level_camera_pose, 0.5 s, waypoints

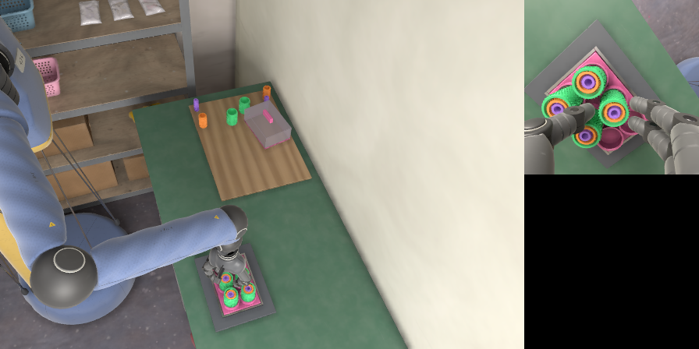R -34 1417 628, -2 100 1, -91 -2 41, 48, tips 0 -35 176, 15 35 178, -15 35 178. Camera 2363, 4 81 59, 100 -5 0
R491854407498600501409498541048t500500500i500500500m500500500

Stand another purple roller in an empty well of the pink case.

R488844424500600501409499541050t500499500i500501500
